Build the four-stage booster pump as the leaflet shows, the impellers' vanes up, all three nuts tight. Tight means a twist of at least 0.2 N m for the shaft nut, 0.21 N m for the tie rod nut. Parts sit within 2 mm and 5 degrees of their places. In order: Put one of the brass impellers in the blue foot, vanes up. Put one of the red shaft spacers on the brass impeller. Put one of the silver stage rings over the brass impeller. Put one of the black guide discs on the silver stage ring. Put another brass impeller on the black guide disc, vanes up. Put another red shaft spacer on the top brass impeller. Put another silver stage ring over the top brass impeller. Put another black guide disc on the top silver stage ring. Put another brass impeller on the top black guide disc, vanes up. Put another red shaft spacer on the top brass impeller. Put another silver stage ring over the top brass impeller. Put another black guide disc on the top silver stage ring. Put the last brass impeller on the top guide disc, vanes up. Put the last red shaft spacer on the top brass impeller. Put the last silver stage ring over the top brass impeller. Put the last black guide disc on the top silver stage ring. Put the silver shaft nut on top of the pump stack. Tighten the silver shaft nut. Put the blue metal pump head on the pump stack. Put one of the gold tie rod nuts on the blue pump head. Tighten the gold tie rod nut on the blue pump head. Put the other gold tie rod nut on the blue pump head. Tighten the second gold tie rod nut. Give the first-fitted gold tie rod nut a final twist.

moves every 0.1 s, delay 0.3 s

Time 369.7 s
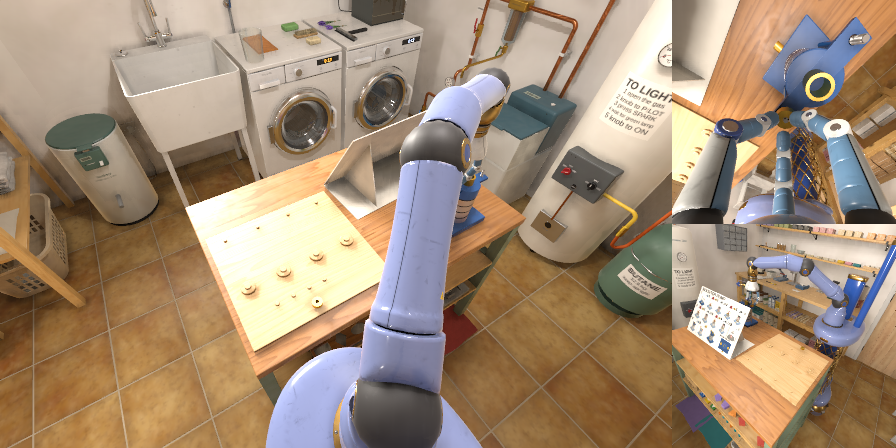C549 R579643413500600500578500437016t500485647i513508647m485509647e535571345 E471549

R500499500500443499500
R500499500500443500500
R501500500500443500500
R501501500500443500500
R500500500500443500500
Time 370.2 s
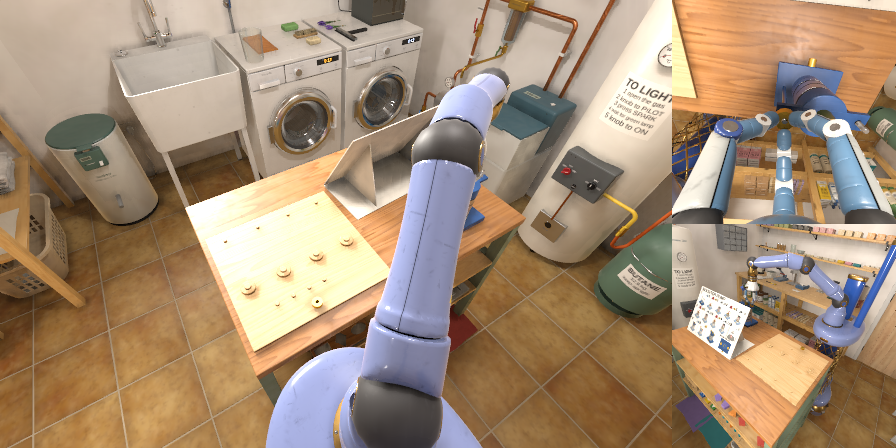C549 R578643413501600500593499536015t500485647i513508647m486508647e539570343 E471549

R500499500500442500500
R500499500500442500500
R500500500500443500500
R500500500501443500500
R500500500501443500500
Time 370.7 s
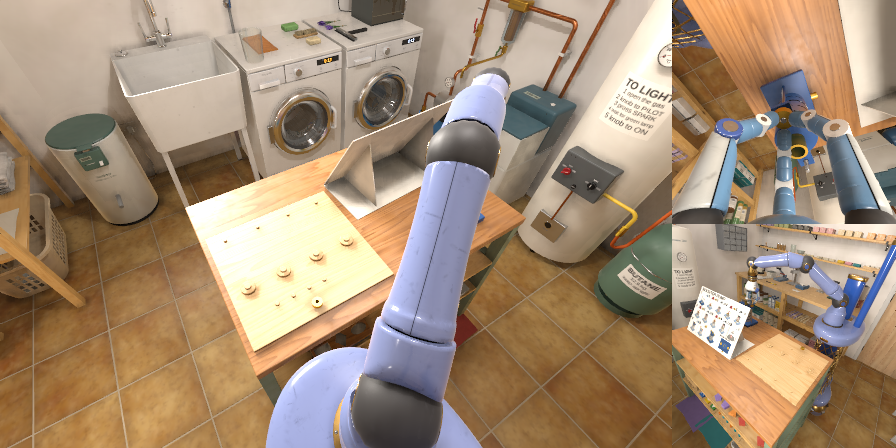C549 R579643413500600500526500597015t500485647i513508647m486508647e542569341 E471549

R500500499500443500500
R500500499500443499500
R500500500500442499500
R500499500500443500500
R500500500500443500500
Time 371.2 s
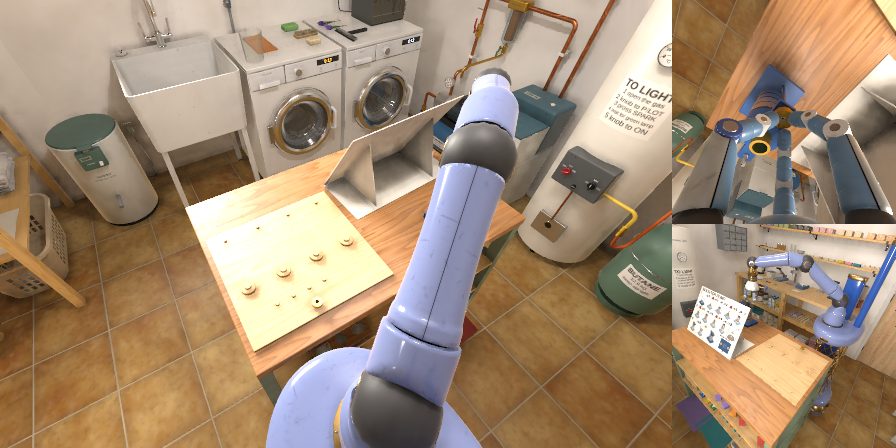C549 R578643413500600500430500572015t500485647i513508647m486508647e546569339 E471549

R500500500500443500500
R500500500500442499500
R500500500501446500500
R500500499501466500500
R500500499500487500500
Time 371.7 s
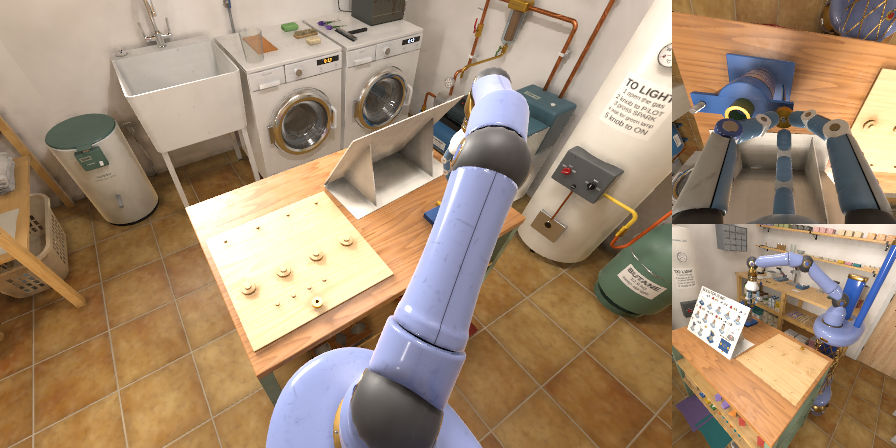C549 R578643413500600500403500476015t500485647i513508647m486508647e551569338 E471549

R500500500
hold
R500501500
R500506500
R500510500500504500500
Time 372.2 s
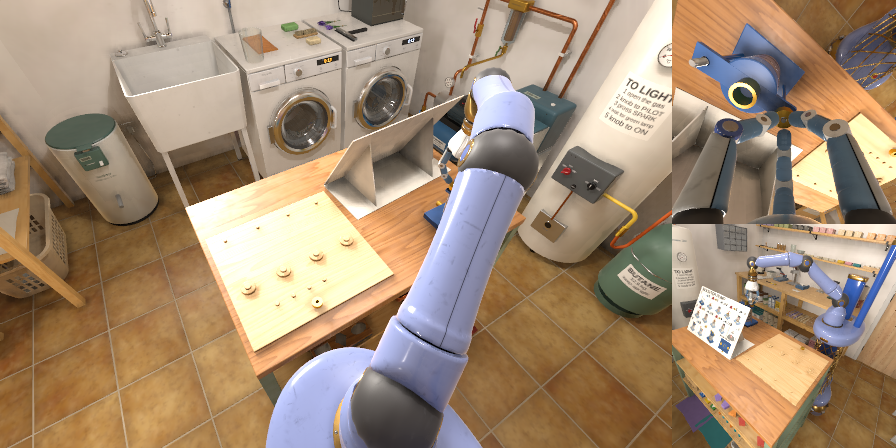C549 R578643413500600500421500439015t500485647i513508647m486508647e552570336 E471549

R500508500500523500500
R500508500500544500500
R500508501499556501500m501499500
R500508501499558501500
R500508501499558501500t500504499i496498498m505497498
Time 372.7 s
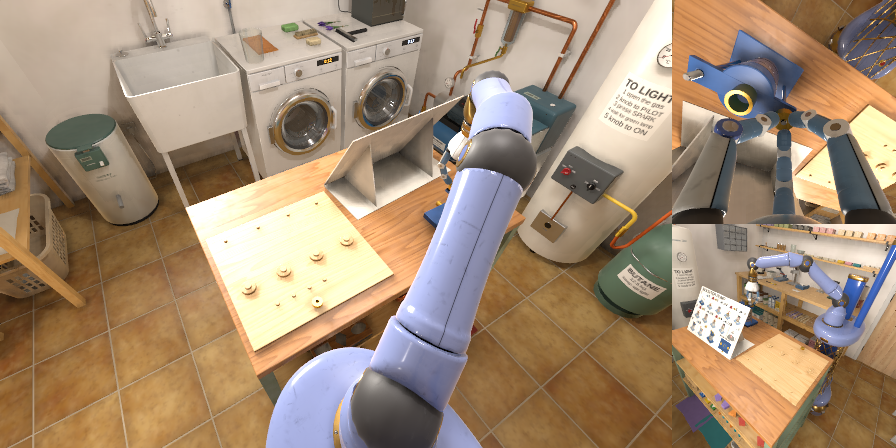C549 R579645413501600501410501457015t500485646i513507646m486508646e552570337 E471549

R500508500500558501500t500506497i492496496m508495496
R500508500499559501500
R500508500499559501500t500505498i491496496
R500508500499558501500i491495496m509494496
R499508500499558500500
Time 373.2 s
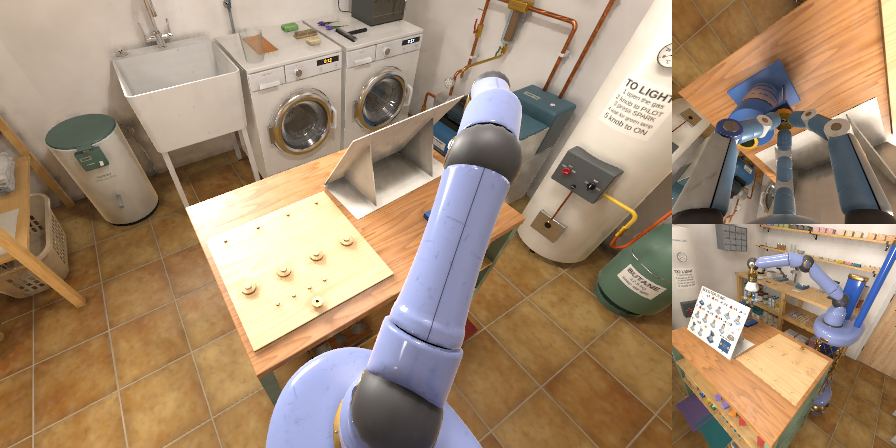C549 R579645413500600501423500564013t500487645i513507646m487508646e547569339 E471549

R499508500499558501500
R499508500499559501500
R499508500499558501500
R499508500499558501500
R499508500499558501500
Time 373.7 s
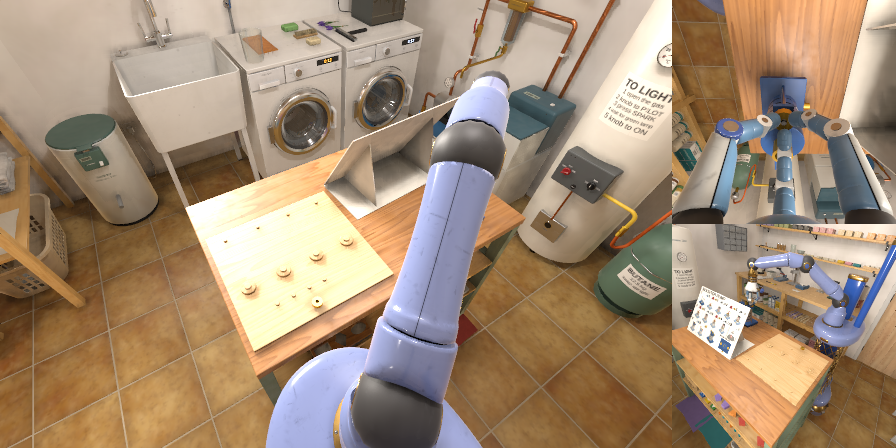C549 R579645413501600501517499599013t500487645i513507646m487508646e543569341 E471549

R499508501499558501500
R498508501499558501500
R498508501500558501500
R498509501500559501500
R498509501499559501500
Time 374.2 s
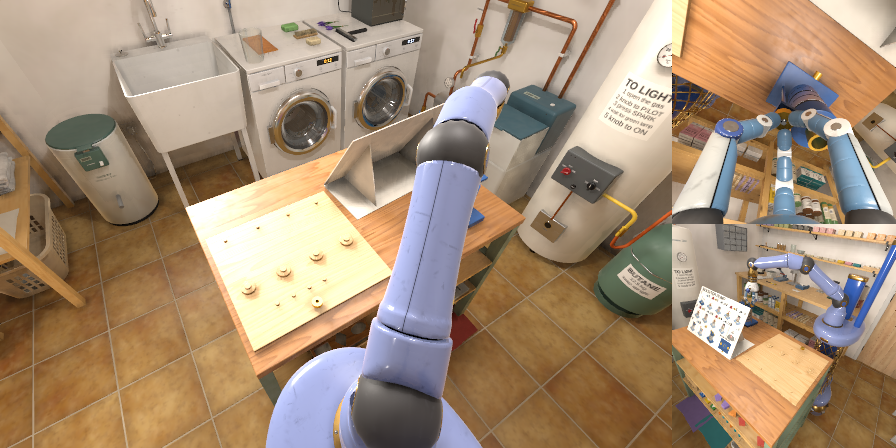C549 R579644413501600500594499535013t500487646i514507646m487508646e539570344 E471549

R498509501499558501500
R498509501499558501500
R498509501499558501500
R498509502499558501500
R498509502500558501500
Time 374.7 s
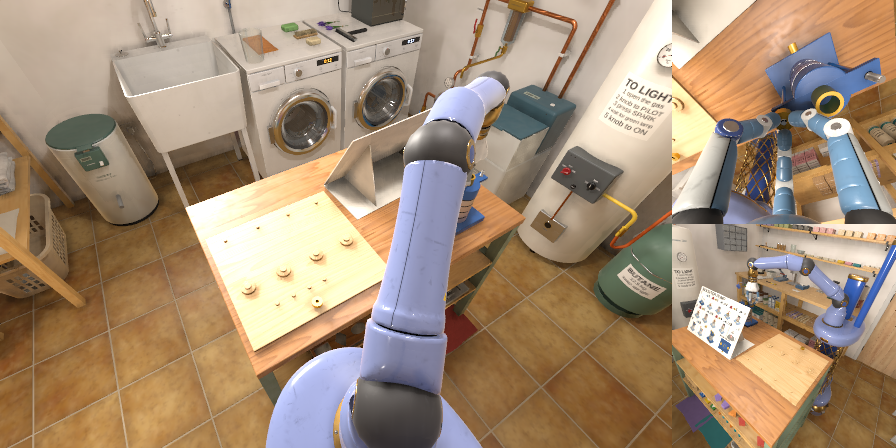C549 R579644413501600501577500437013t500487646i514507646m488508646e535572346 E471549

R498508501500555501500
R498503502499535501500
R498498502499510500500
R499497501500480500500
R499497501501457500500i491496496m507495496
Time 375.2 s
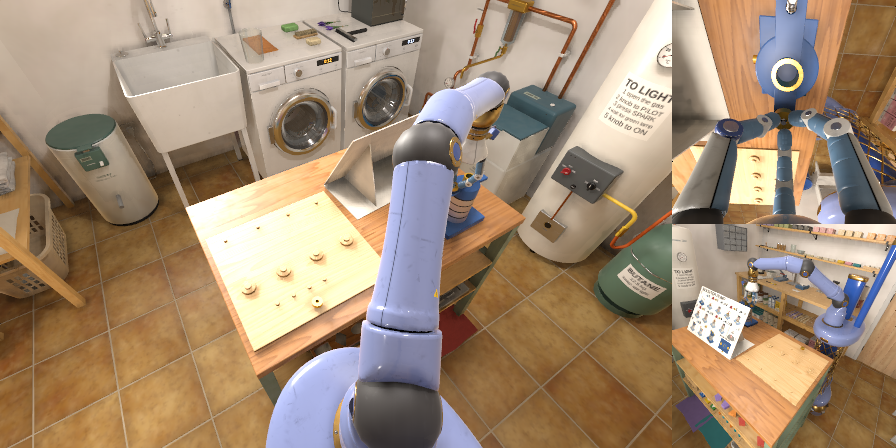C549 R579644413500600500497500400013t500486646i514506646m488508646e532573347 E471549

R499498501501445500500t500502499i493496496m506496496
R500500501500442500500t500494502i503502502m495503502
R500500500500442500500
R500499499500443500500t500496502i505503503m495503503
R500499500501443500500
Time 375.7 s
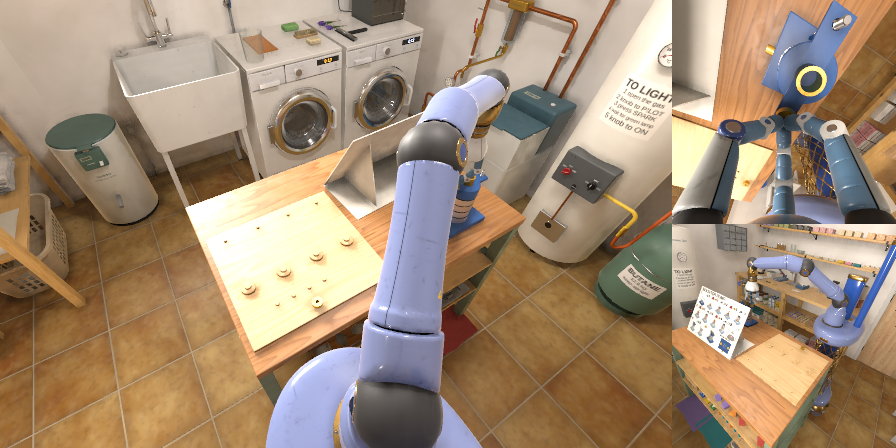C549 R578644413500600500563500422004t500489644i508505644m492504644e534572345 E471549

R500500500501443500500
R500500500500443500500
R500500500500442499500
R500500500500442499500
R500500499500443500500
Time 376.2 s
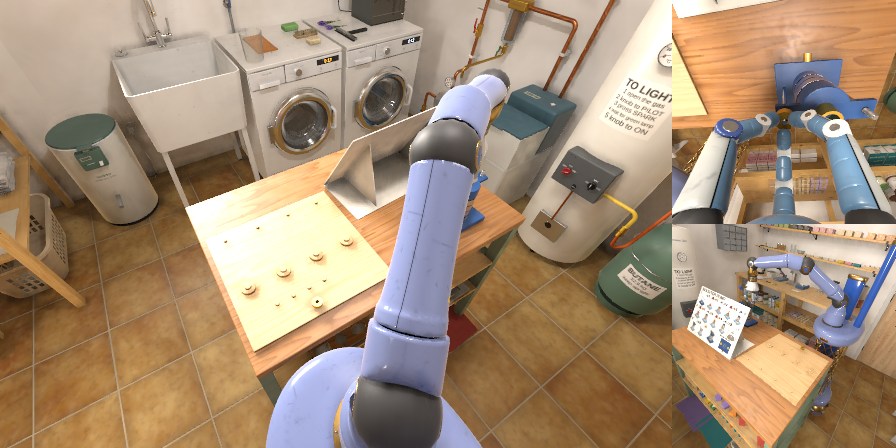C549 R578644413500600500599500515014t500485646i513507647m487507647e538570343 E471549

R500500500500443500500
R501500500500443500500
R500499500500443500500
R500499500500443500500
R500500500500442500500
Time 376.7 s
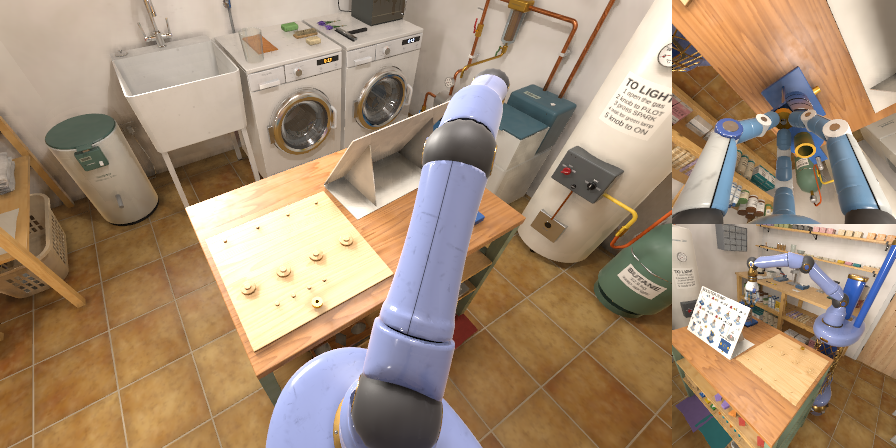C549 R579644413501600500537500593014t500485646i513508647m487507647e542569341 E471549

R500500500500442500500
R500500499500443500500
R500500499501443500500
R500500500501443500500
R500499500500443499500
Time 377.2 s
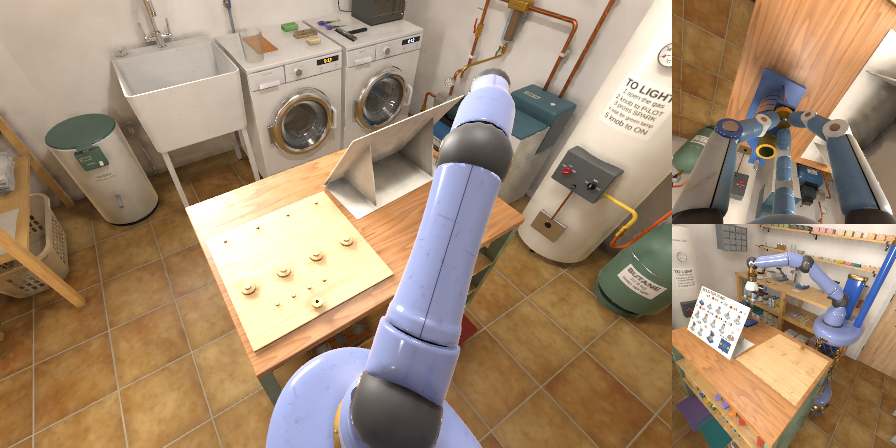C549 R578644413500600500446500584014t500485646i513508647m487507647e545569340 E471549

R500500500500443499500
R500500500500443500500
R500500500500442500500
R500500500501446500500
R500500500501466500500
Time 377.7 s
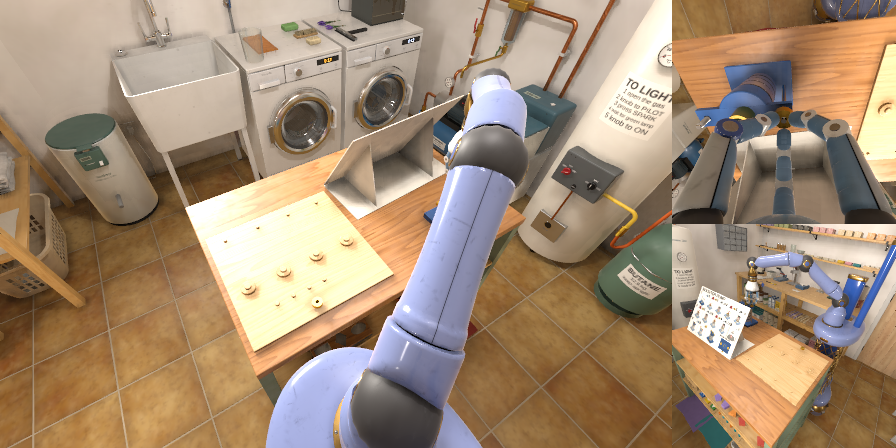C549 R578644413500600500401500486014t500485646i513508647m487507647e551569338 E471549

R500500500500487500500
R500500500
hold
R500500499
R500506500
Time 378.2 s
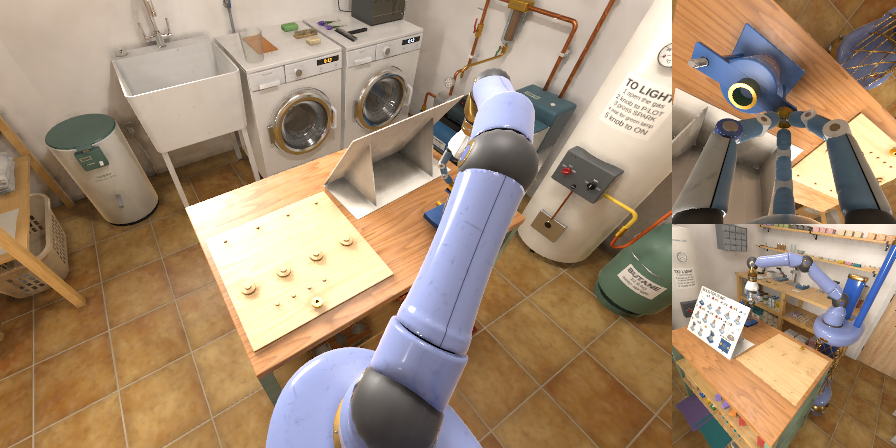C549 R578644413500600500421500439014t500485646i513508647m487507647e553570337 E471549

R500511500500504500500
R500509500500523500500
R500508501500544500500
R500508501499556500500
R500508501499558501500
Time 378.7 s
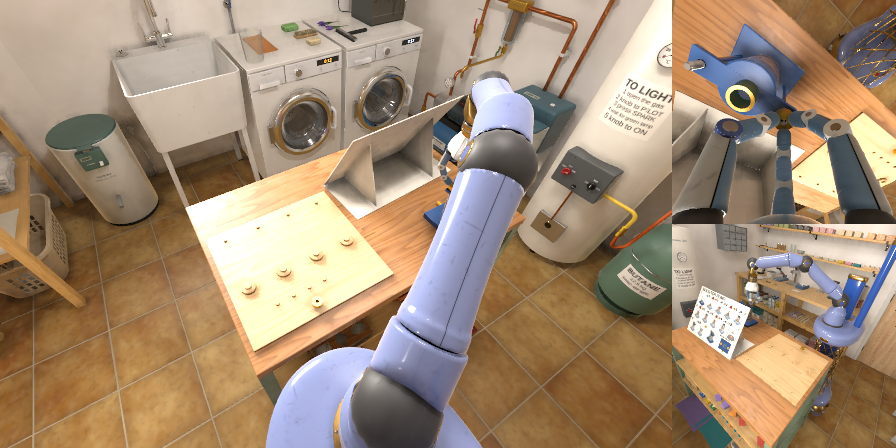C549 R579645413500600501414501449014t500485646i513507646m487508646e552570337 E471549

R500508501499558501500t500499501
R500508501500559501500i499501501
R500508501499559500500
R500508501499558501500
R500509501499558501500
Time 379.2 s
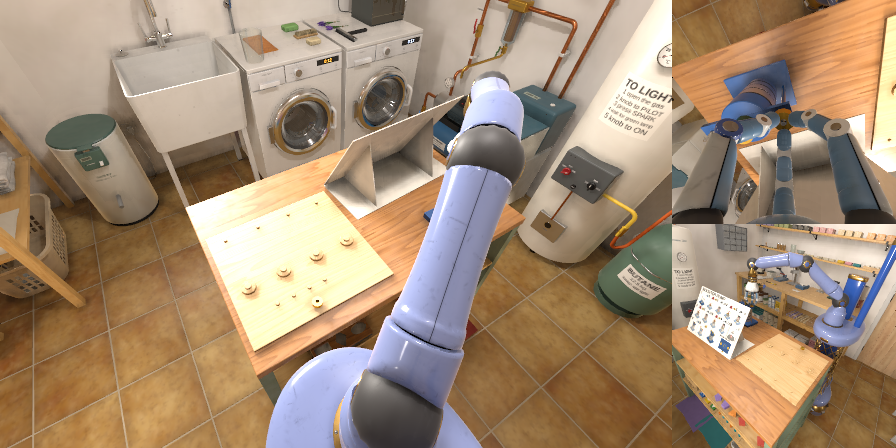C549 R579645413500600501412500547014t500486646i514507646m487508646e548569339 E471549

R500509500500558501500i499501502m500499501
R500509500499559500500t500498501
R500509500499558501500
R500509500499558501500t500498501
R500509500499558501500i500502501
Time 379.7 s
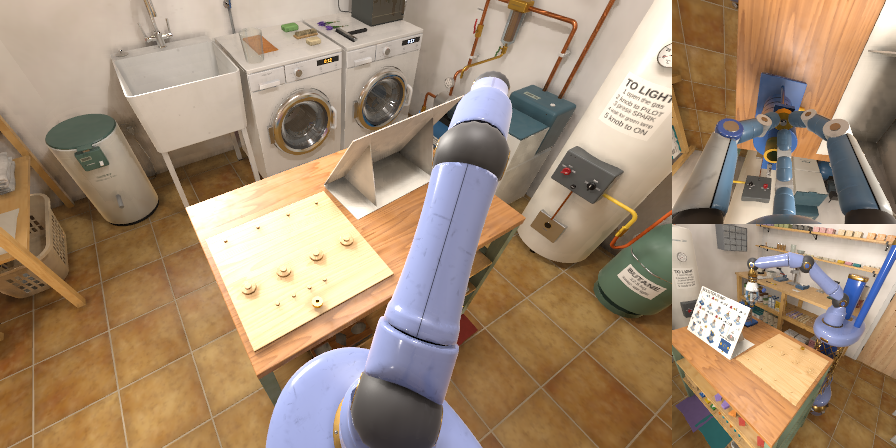C549 R579645414501600501496499600014t500486646i513507647m486508647e544569341 E471549

R500509500499559501500m501499500
R499510500499559501500
R499510500499558501500i500503501
R499509500498558501500
R499509500498558501500
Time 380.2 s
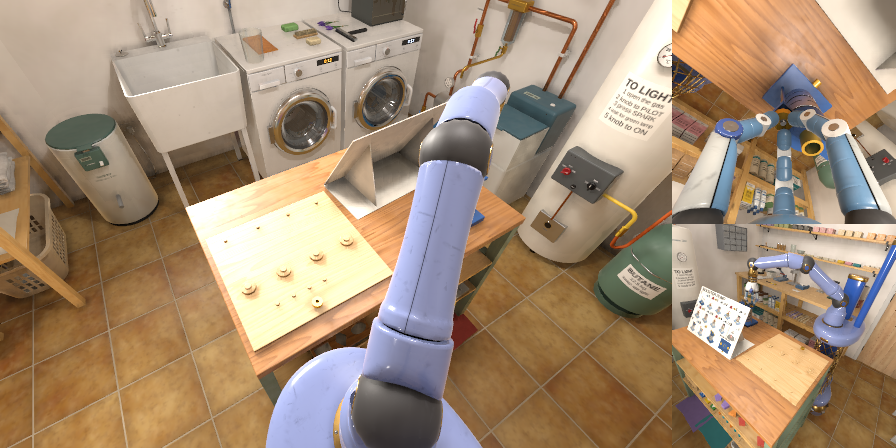C549 R579645414501600502585499553014t500484647i513507647m487508647e539569343 E471549

R498510500499559501500m501498500
R498510500500559501500i499503501
R498510500499558502500t500500501i499504501m501498501
R498510501499558502500t500501500e490509508
R498510501499558501500m500498501
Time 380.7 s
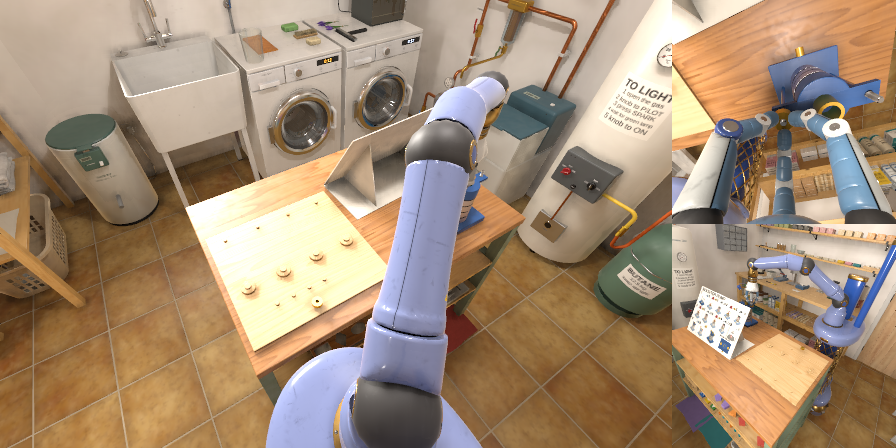C549 R579645413501600501589499454015t500484647i514507646m487508646e535571345 E471549

R498510501499558501500t500500499
R498509501500555501500
R498504501500535501500m500498501
R498499502500510501500
R499498501500480501500i497504501m499498500
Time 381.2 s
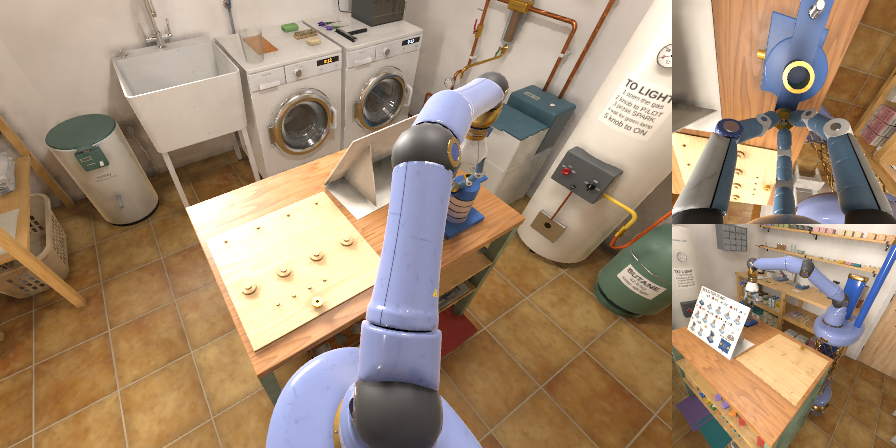C549 R579645413501600501507501400015t500484647i514507646m488507647e531574348 E471549

R499499500500456500500
R500499500500445500500i498500500m499501499
R500499501500443500500i499498499
R500500500500443500500i499497499m500502500
R500500500501442500500i500496499
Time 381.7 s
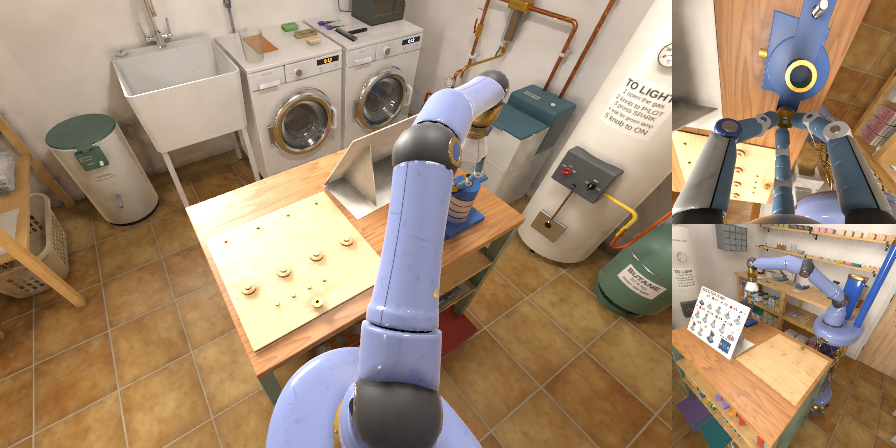C549 R579644413500600500546500411015t500484646i512512648m487505647e532573346 E471549

R500499500501442500500i500496499
R500500500500443500500i500497499
R500500499500443500500
R500500500500443500500
R501500500501443500500i500501500
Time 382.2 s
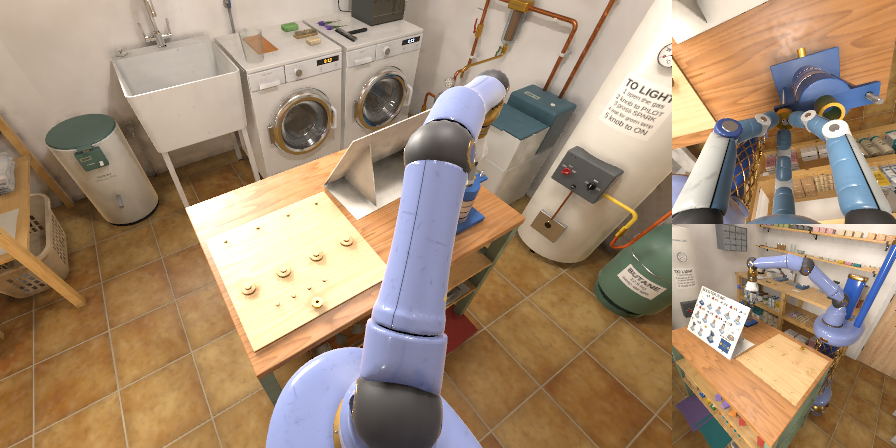C549 R579644413500600500600500495014t500484646i513507647m487507647e536571344 E471549

R500500500501443500500
R500499500500442500500
R500499500500442499500
R500500500500443499500
R500500499500443500500
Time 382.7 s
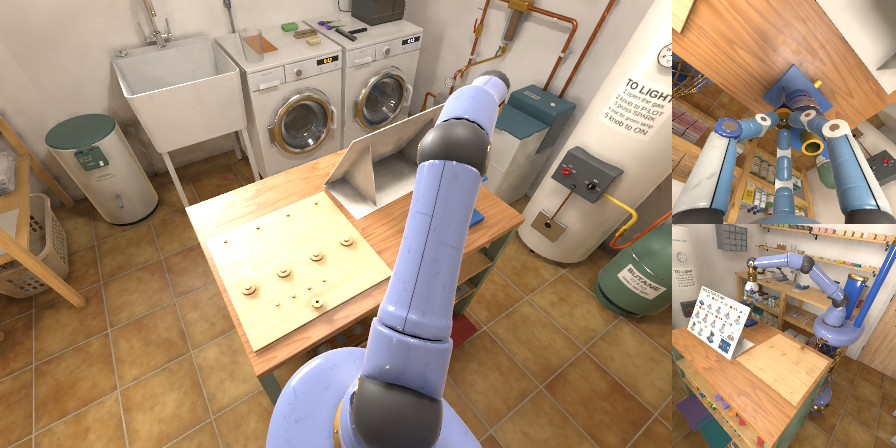C549 R579644413500600500555500584014t500485646i512508647m487507647e540569342 E471549

R500500500500443500500
R501500500500443500500
R500500500500443500500
R500500499500443500500
R500500500500442500500
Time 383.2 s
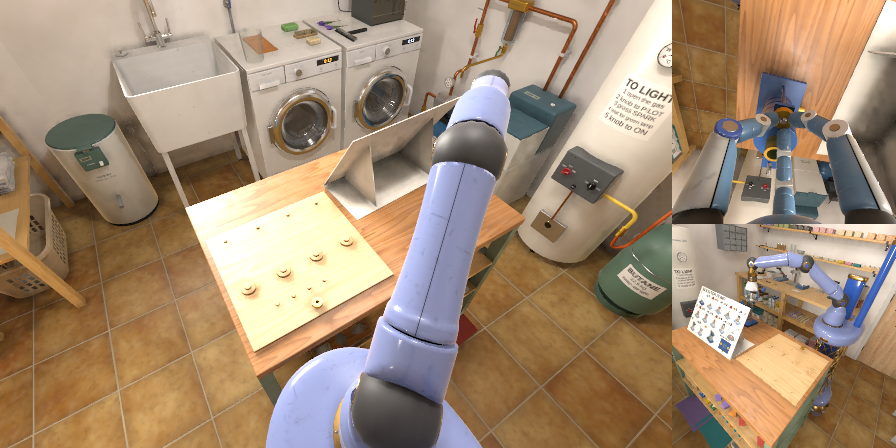C549 R578644413500600500465500594014t500485646i512508647m487507647e544569340 E471549

R500499500501442500500
R500500500501443499500
R500500499500443499500
R500500500500443500500
R500500500500446500500
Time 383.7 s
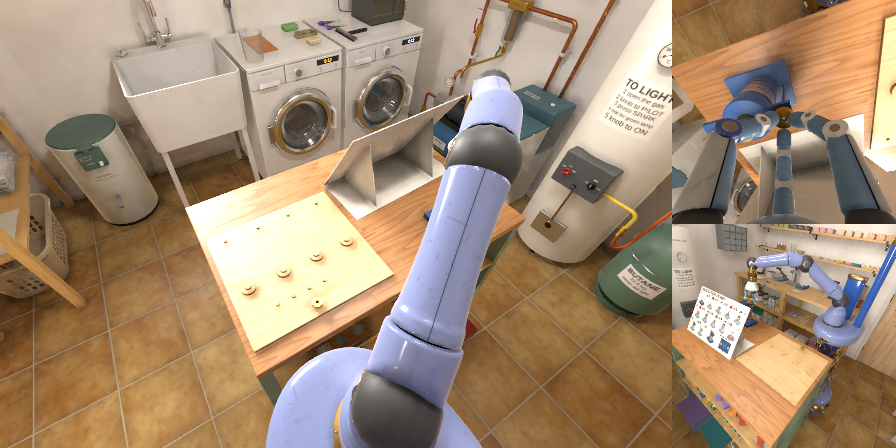C549 R579644413500600500400500507014t500485646i512508647m487507647e549569338 E471549

R500500500500466500500
R500500500500487500500
R500500500
hold
R500500500
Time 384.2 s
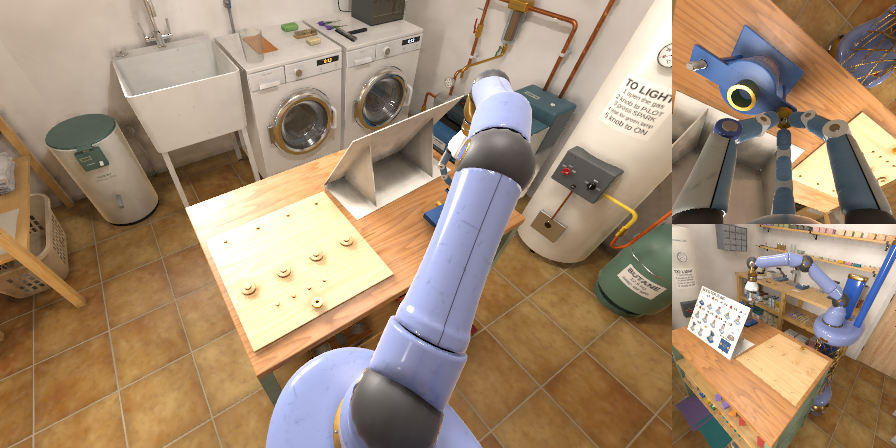C549 R579644413500600500421500439014t500485646i512508647m487507647e552570337 E471549

R500506500
R500511500500504500500
R500510500500523500500i501500501
R499509501500544500500i502501502
R500509502500556500500i503502503
R500509502500558501500t500501500i503503503m501499500
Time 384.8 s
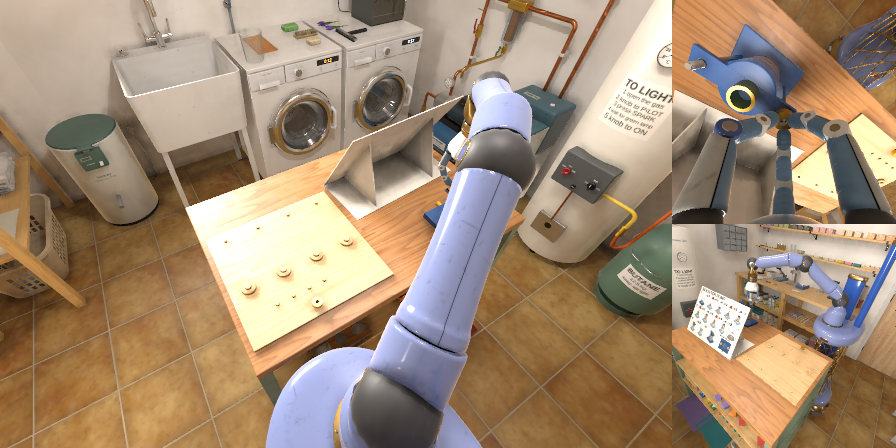C549 R579645413500600500418500443014t500484646i511506645m486508647e552570338 E471549

R501509502500558501500i503504504
R501509502499558500500i504504504
R501509501499558500500i504505504
R501509501499559500500m501498499
R501509501499559501500i505505505m502498499
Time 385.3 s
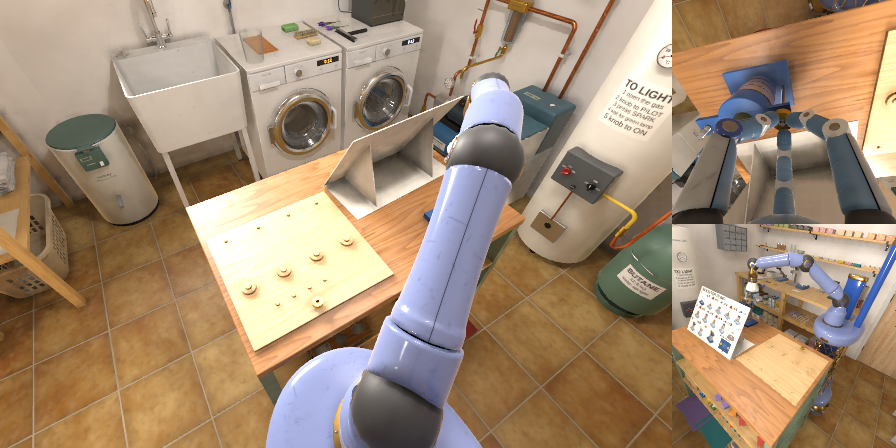C549 R579645413500600501407500537013t500485647i511505645m486508647e547569340 E471549

R501509501499559501500i505506505
R500509501499558500500i506506505
R500510500499558500500i506507505
R500510500499558500500i507507505
R500510500499559500500i508507506m503497499
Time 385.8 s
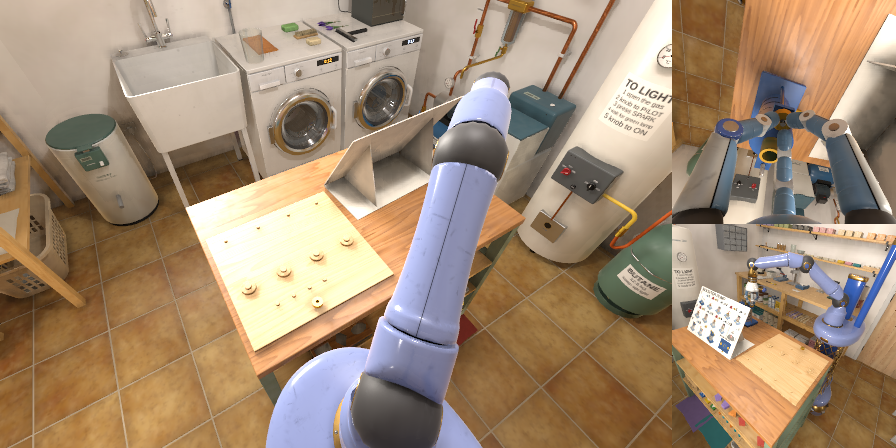C549 R579645414500600501486499599013t500485646i511506645m486509647e543569342 E471549

R500510500499559501500i508507506
R500510500499558501500i509508506m503496499
R500510500498558501500
R499510500498558501500i509508506
R499511500498558501500i510509506m503495498
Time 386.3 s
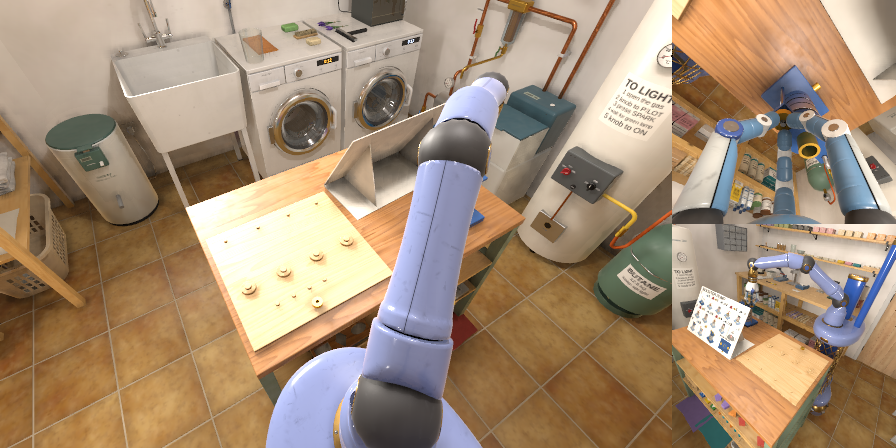C549 R579645414500600502578499562013t500485646i511506645m486509647e539570343 E471549

R499511500498558501500
R498511500499559501500
R498511500499559502500i511509506
R498511500499558502500i511510507
R499511501498558502500i511509507
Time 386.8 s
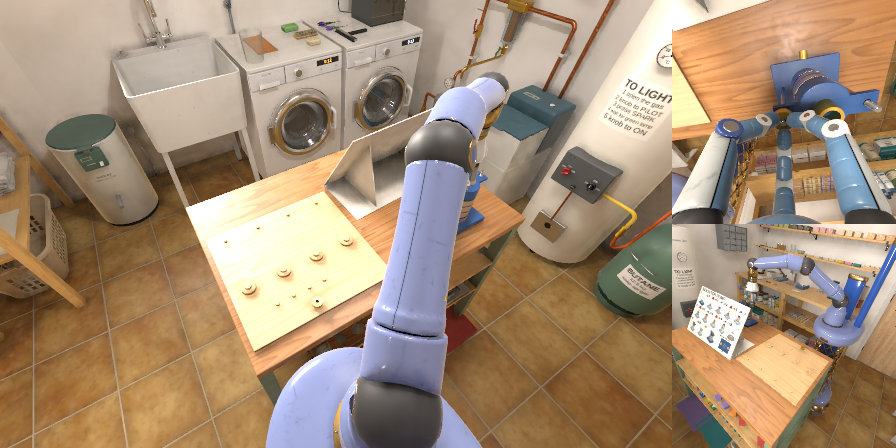C549 R579645414501600501593499464013t500485646i511506646m486508647e534571345 E471549

R499512501499558502500m504496498e491512508
R499511501499555502500m504497498
R498506501499535502500i512510507
R499501501499510501500
R499501500500480501500m501501500
